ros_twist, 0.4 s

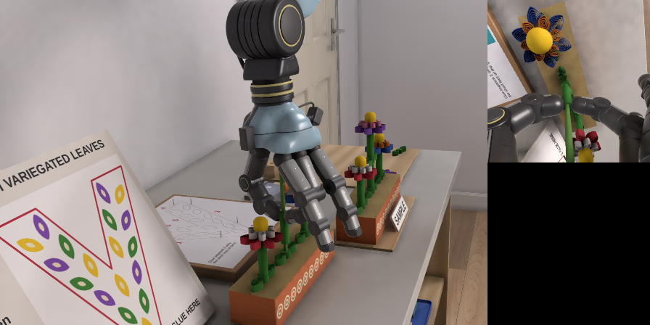R 493 657 111, -6 2 -100, -94 34 6, 8, tips 0 -18 158, 30 100 174, 0 13 160, -30 100 174. Camera 167 1375 442, 46 -84 -29, -89 -46 -7

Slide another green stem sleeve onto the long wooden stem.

twist: {linear: {x: 0.000, y: 0.001, z: -0.019}, angular: {x: 0.00, y: 0.00, z: 0.00}}
gripper: {position: 0.000}
thumb: {thumb_x: 0.000, thumb_y: 0.000, thumb_z: 0.000}
index: {index_x: 0.000, index_y: 0.000, index_z: 0.000}
middle: {middle_x: 0.000, middle_y: 0.000, middle_z: 0.000}
ring: {ring_x: 0.000, ring_y: 0.000, ring_z: 0.000}
